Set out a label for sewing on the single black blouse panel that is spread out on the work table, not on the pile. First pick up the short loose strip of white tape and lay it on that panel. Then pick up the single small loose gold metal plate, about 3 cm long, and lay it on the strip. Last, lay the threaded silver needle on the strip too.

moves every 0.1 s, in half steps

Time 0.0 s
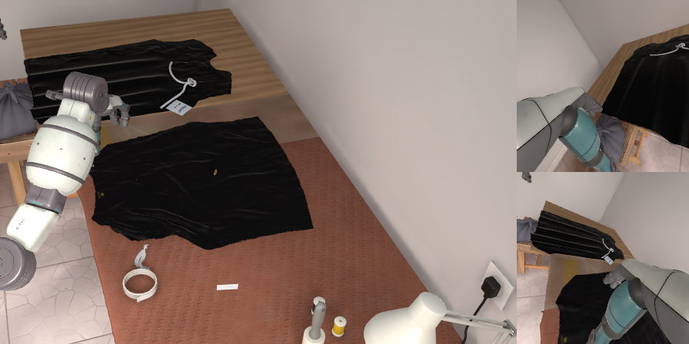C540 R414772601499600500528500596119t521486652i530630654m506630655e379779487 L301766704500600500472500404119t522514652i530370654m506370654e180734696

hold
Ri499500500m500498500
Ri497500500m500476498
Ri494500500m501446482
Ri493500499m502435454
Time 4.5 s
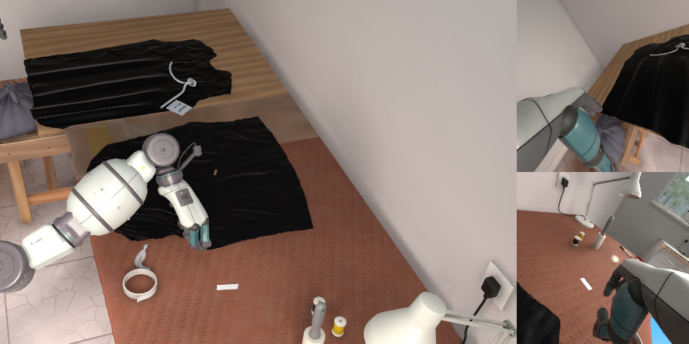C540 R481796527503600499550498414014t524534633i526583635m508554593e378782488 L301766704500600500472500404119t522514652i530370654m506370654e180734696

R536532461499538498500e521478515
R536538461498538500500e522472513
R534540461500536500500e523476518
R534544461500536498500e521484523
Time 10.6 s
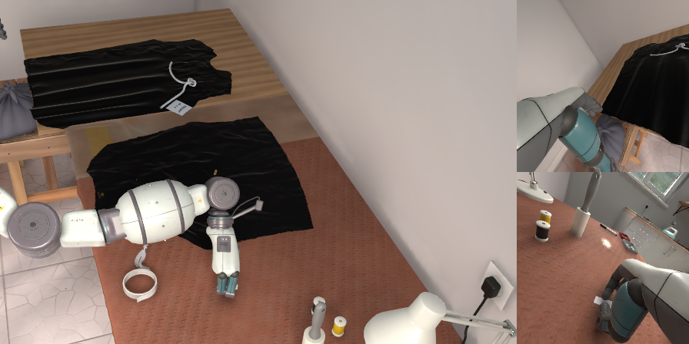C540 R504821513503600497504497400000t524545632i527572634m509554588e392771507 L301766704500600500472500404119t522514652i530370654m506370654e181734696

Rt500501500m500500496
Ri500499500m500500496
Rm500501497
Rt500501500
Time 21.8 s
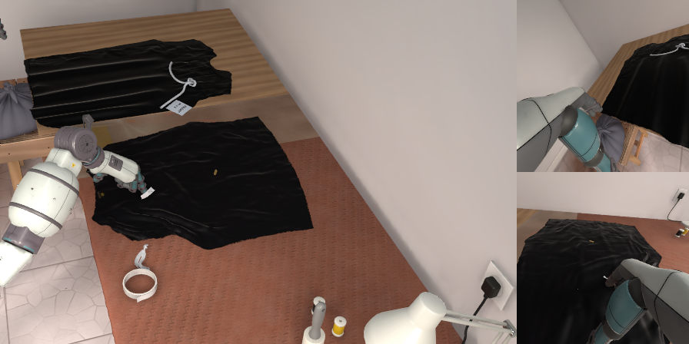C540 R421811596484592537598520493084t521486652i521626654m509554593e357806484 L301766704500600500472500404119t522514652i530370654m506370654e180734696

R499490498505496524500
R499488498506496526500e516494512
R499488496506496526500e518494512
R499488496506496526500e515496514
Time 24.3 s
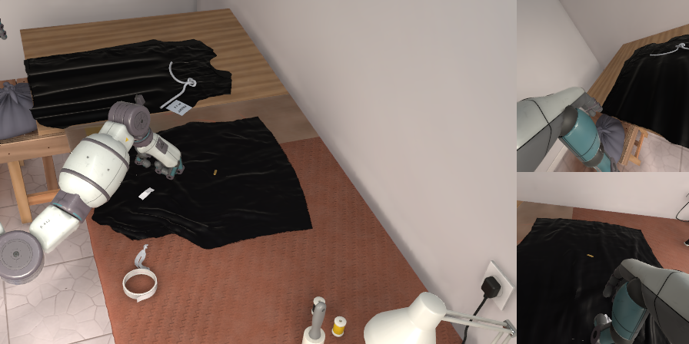C540 R449804605474593528595530488022t524525635i526580636m509554593e383785499 L301766704500600500472500404119t522514652i530370654m506370654e180734696

R557498521487504485500t500509499i500496500
R557498521487506485500t500507500i500498500
R557498521489506485500t500507500e535444525
R557498521489504487500
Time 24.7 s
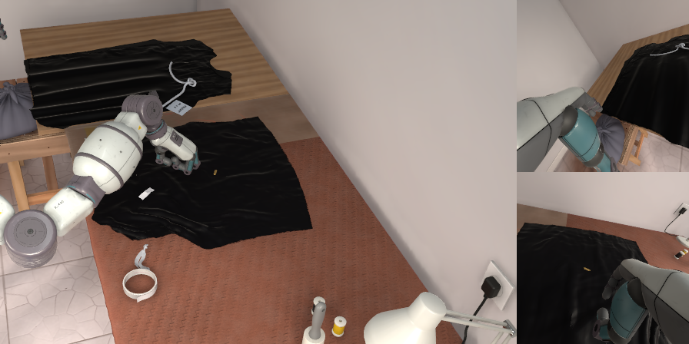C540 R461804610484597520596519482010t524535634i526576636m509554593e390774505 L301766704500600500472500404119t522514652i530370654m506370654e180734696

R557498521489504487500
R556500523489504487500t500503500
R554504523489504487500
R555512521491504488500t500503500
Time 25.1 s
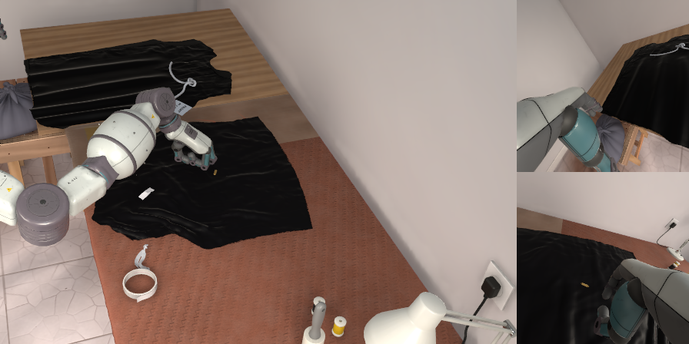C540 R474805614493599511597509478006t524538634i526576636m509554593e397760512 L301766704500600500472500404119t522514652i530370654m506370654e180734696

R549520520491502488500t500500499i500498499
R538520515494502490500t500502498i501496498m500500498
R524518510496502493500t500501500i500501500m499500500
R519518508497502495500i500502501e508478520
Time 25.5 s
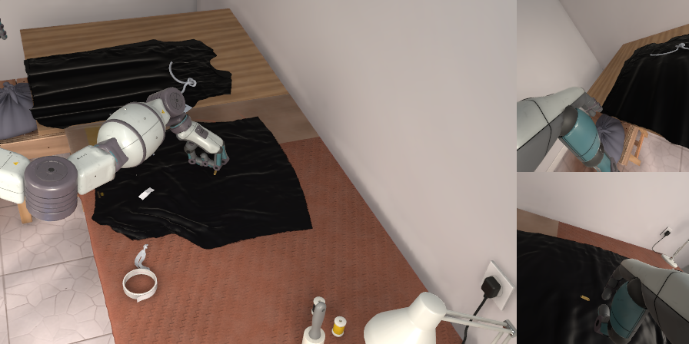C540 R483809617499600505597502476003t524540633i527574634m509554592e402746518 L301766704500600500472500404119t522514652i530370654m506370654e180734696

R519518507497502495500m500500501
R521520507497500495500
R519520505497500495500
R513516505
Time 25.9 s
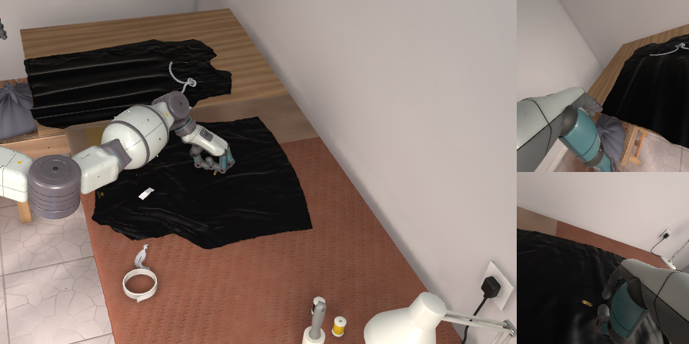C540 R487813618502600503597498475004t524540634i527576636m509554593e402751522 L301766704500600500472500404119t522514652i530370654m506370654e180734696

R507508504499502498500
hold
hold
hold
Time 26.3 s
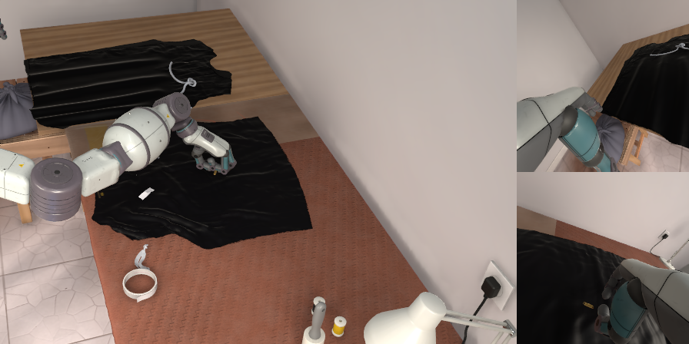C540 R488814619503600502597497474004t524540634i527576636m509554593e402753524 L301766704500600500472500404119t522514652i530370654m506370654e180734696

R500506508
R502512517
R502520525
R502522525
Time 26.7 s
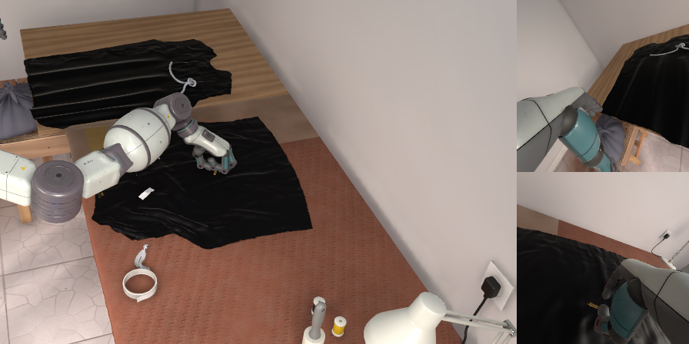C540 R488816622503600502597497474004t524540634i527576636m509554593e401759527 L301766704500600500472500404119t522514652i530370654m506370654e180734696

R502520519
R500514508
R500506502
R500504500500502500500
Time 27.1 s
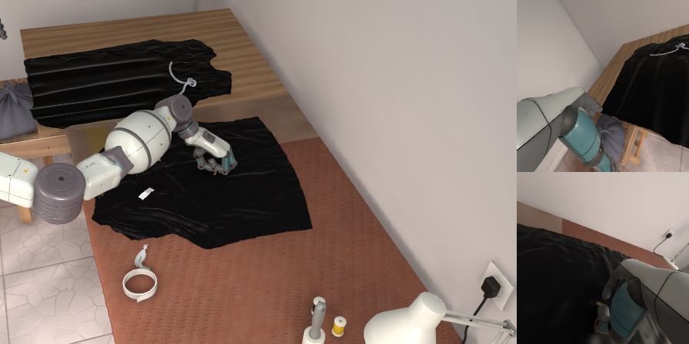C540 R488819624504600502597497474004t524540634i527576636m509554593e401763530 L301766704500600500472500404119t522514652i530370654m506370654e180734696

hold
R500500502500500500500
R500500500
R500504500
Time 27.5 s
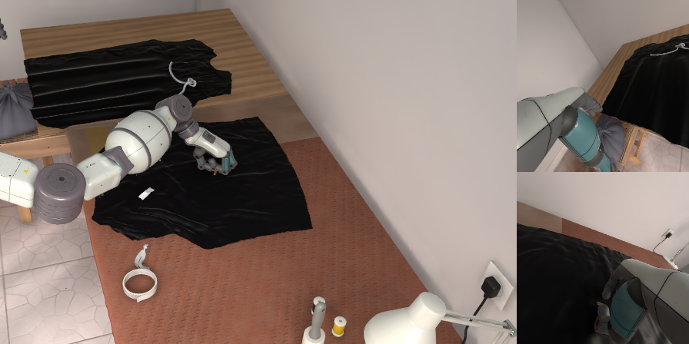C540 R489819624503600502596497474004t524540634i527576636m509554593e401763530 L301766704500600500472500404119t522514652i530370654m506370654e180734696

R500508500
R500510500
R500510500
R500510500
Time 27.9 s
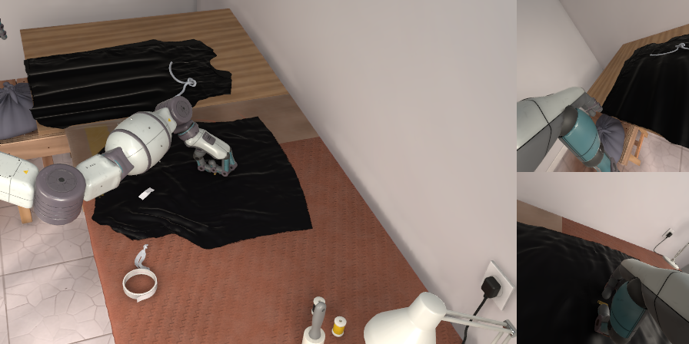C540 R489820624504600502596497474004t524541633i527576635m509554593e400764531 L301766704500600500472500404119t522514652i530370654m506370654e180734696

R500500500
hold
hold
hold
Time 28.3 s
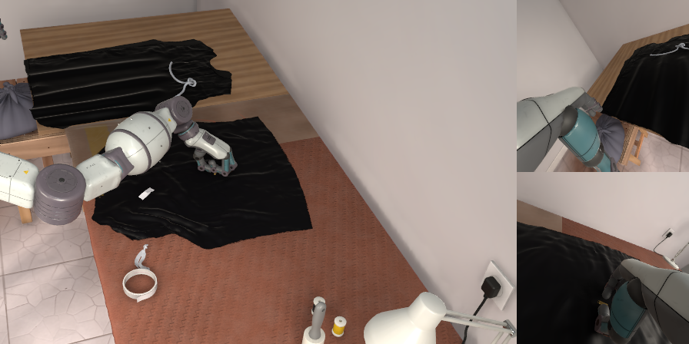C540 R489820624503600502596497474004t524541633i527576635m509554593e400764531 L301766704500600500472500404119t522514652i530370654m506370654e180734696

hold
hold
R500500500t500504500i500496500
Rt500505500i500495500
Rt500505500i501495500
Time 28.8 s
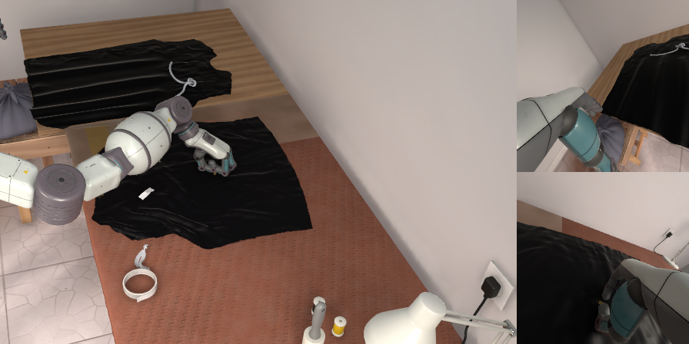C540 R489820624503600502596497474000t524544633i527573636m509554593e400764530 L301766704500600500472500404119t522514652i530370654m506370654e180734696

Rt500504500i501495500
Rt500503500i501495500
Rt500503500i500495500
Rt500499499i500499499
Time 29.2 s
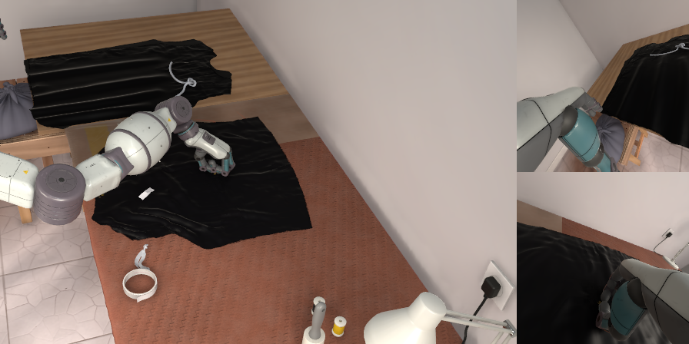C540 R489820624504600502596497474000t524547634i528568636m509554593e400764530 L301766704500600500472500404119t522514652i530370654m506370654e180734696

Rt500502498i500497498m500500498
Rt500503498m500500496
hold
Rm500500496
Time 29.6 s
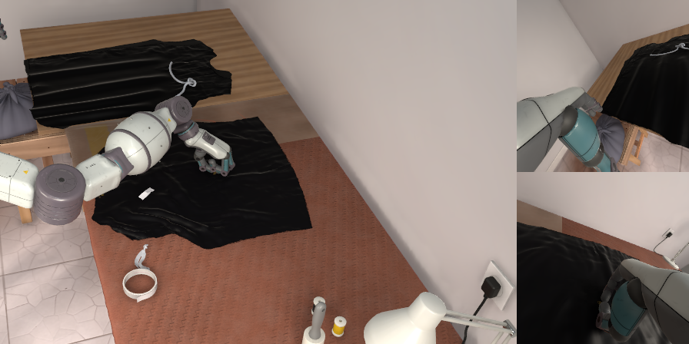C540 R488820624503600502596497474000t524546633i527568636m509554590e400764530 L301766704500600500472500404119t522514652i530370654m506370654e180734696

Rm500500497
Rm500500497
hold
hold
R500492500
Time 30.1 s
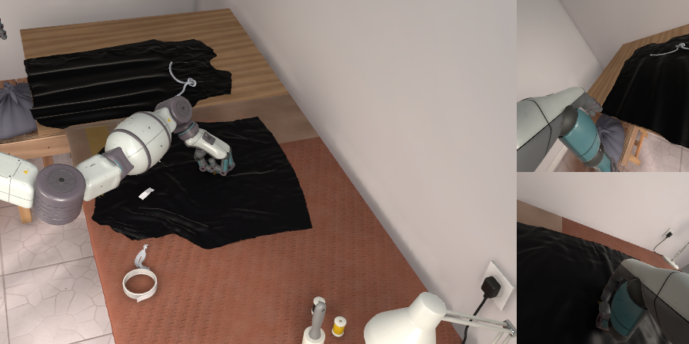C540 R489820624504600502596497474000t524546633i527568636m509554586e400764530 L301766704500600500472500404119t522514652i530370654m506370654e180734696

R500484500
R500476500
R500474500
R500482500
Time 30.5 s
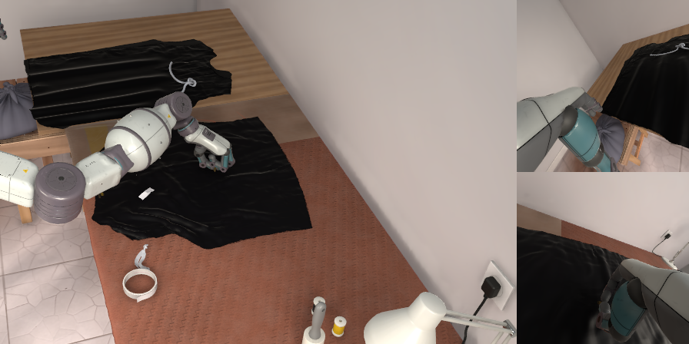C540 R488816624504600502596497474000t524546633i527568636m509554586e401762530 L301766704500600500472500404119t522514652i530370654m506370654e180734696

hold
hold
hold
R498488500
R495478497
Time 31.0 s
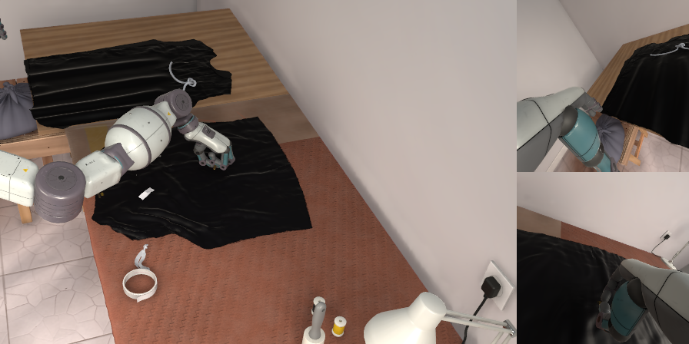C540 R488814624504600502596497474000t524546633i527568636m509554586e401761530 L301766704500600500472500404119t522514652i530370654m506370654e180734696

R479474485500504500500
R463480475500508500500
R455486473500508500500e507418454
R454494475500508500500e510382465
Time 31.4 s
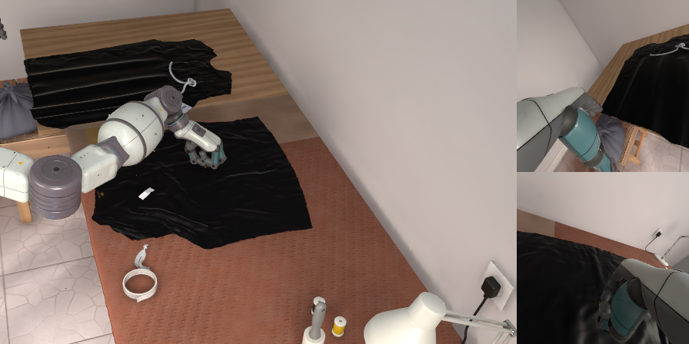C540 R481810619505600502595496469000t524546633i527568636m509554586e402751523 L301766704500600500472500404119t522514652i530370654m506370654e180734696

R454496475500508502500e508354481
R449498472500510502500e503348497
R435498460501516502500e493360494
R418500448501520502500e484376488
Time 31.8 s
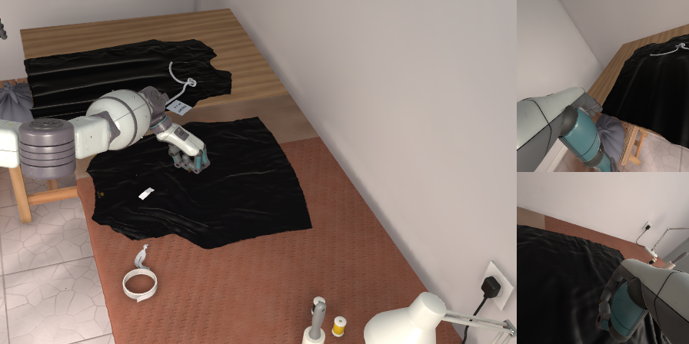C540 R468810612505600502592496460000t524546633i527568636m509554586e403720520 L301766704500600500472500404119t522514652i530370654m506370654e180734696

R412498438500522502500e480392489
R408500435499522504500
R407500439499522504500
R409504442499522504500
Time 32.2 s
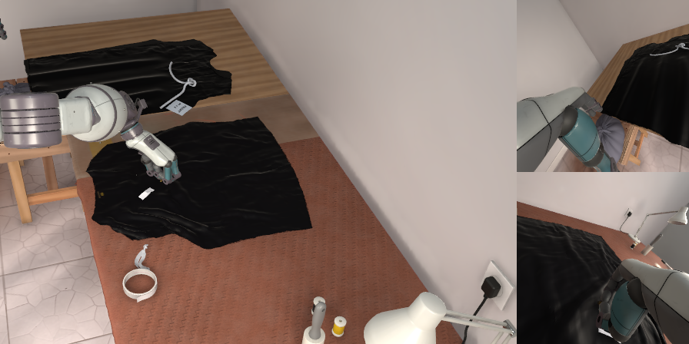C540 R449810599505600502584496446000t524546633i527568636m509554586e398699517 L301766704500600500472500404119t522514652i530370654m506370654e181734696

R422512449497518503500
R436518456498514501500
R453518471500510502500
R470514481500506502500
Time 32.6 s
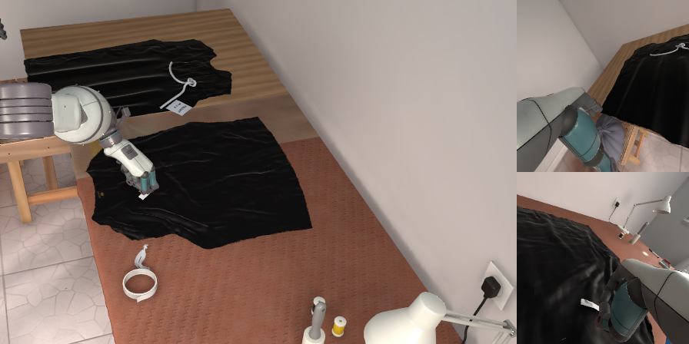C540 R437813591505600501579496439000t524546633i527568636m509554586e395693516 L301766704500600500472500404119t522514652i530370654m506370654e181734696

R484508490
R495504497
R500500500500502502500
hold
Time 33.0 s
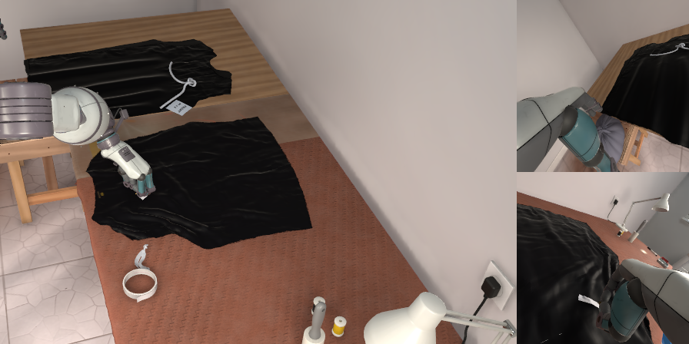C540 R435814589504600500578497437000t524546633i527568636m509554586e395693515 L301766704500600500472500404119t522514652i530370654m506370654e180734696

hold
R509512506
R516522512
R516526512
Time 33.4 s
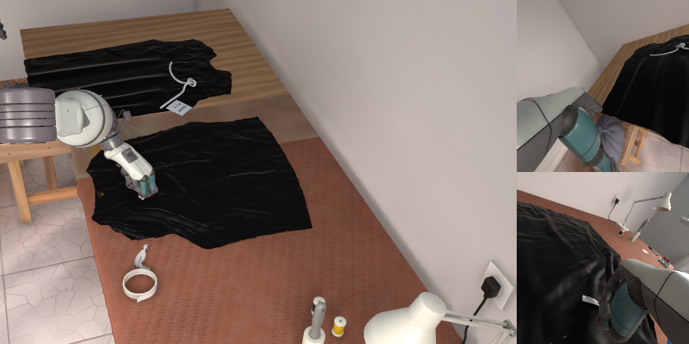C540 R437817591504600500578497437000t524546633i527568636m509554586e397696516 L301766704500600500472500404119t522514652i530370654m506370654e180734696

R510522509
hold
R500502500
hold
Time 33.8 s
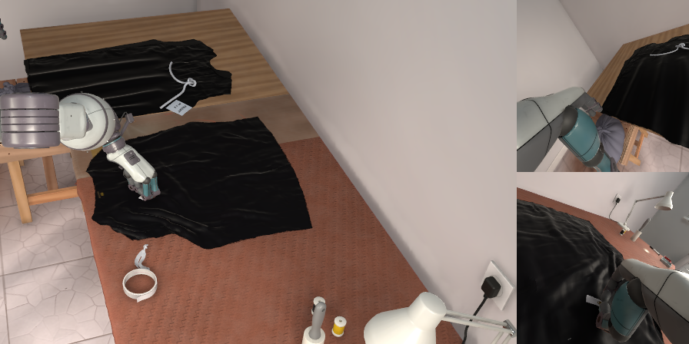C540 R438819592504600500578497437000t524546633i527568636m509554586e398699517 L301766704500600500472500404119t522514652i530370654m506370654e181734696

hold
hold
R500504500
R500508500
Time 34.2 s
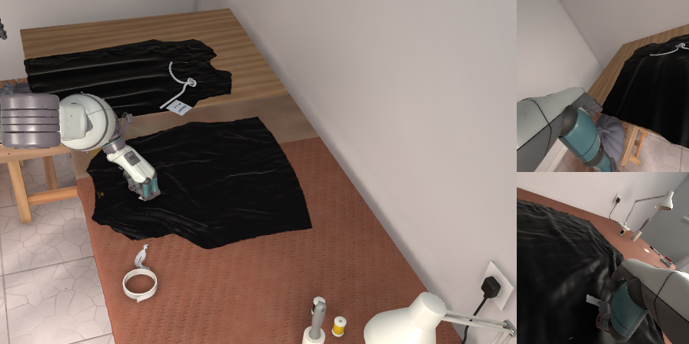C540 R438820592504600500578497437000t524546633i527568636m509554586e398700517 L301766704500600500472500404119t522514652i530370654m506370654e180734696

R500510500
R500510500
R500510500
R500500500
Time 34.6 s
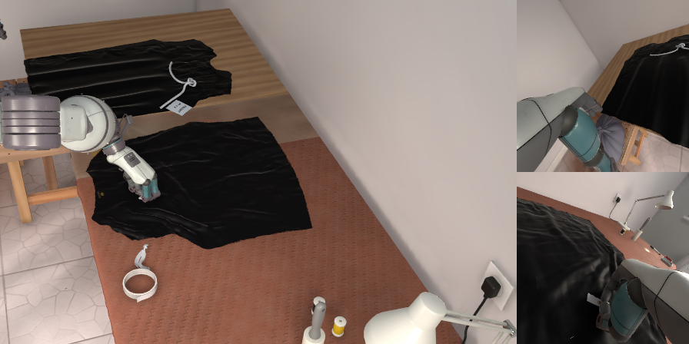C540 R438821592504600501578497437000t524546633i527568635m509554586e398701517 L301766704500600500472500404119t522514652i530370654m506370654e181734696

hold
hold
hold
hold
hold
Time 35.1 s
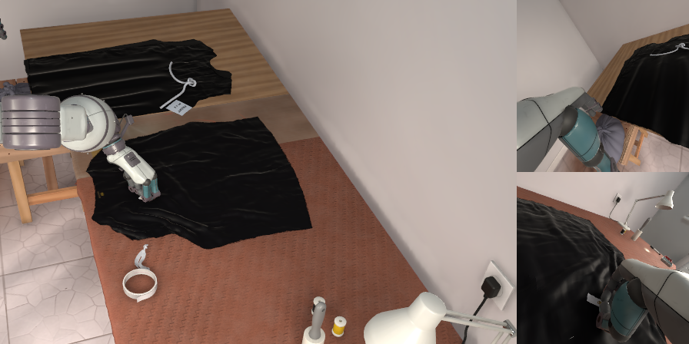C540 R438820592504600500578497437000t524546633i527568635m509554586e398701517 L301766704500600500472500404119t522514652i530370654m506370654e181734696

hold
Rt500501499i500499499m500500502
Rt501499500i500502500m500500503
R500500500t500499500i499504500
Rm500500503
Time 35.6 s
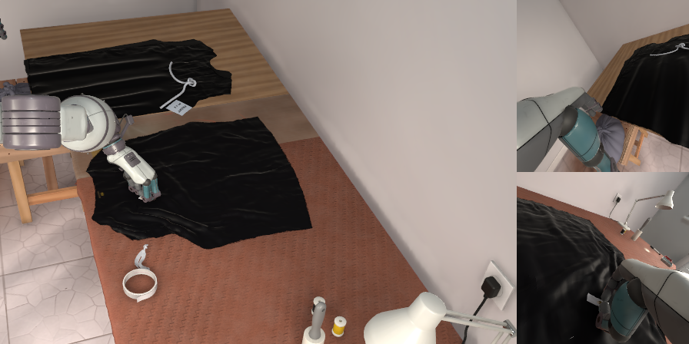C540 R438821592504600500578497437000t524546633i527571635m509554589e398701517 L301766704500600500472500404119t522514652i530370654m506370654e181734696

Rt500499500i500502500m500500503
Rm500500503
Rm500500503
hold
hold
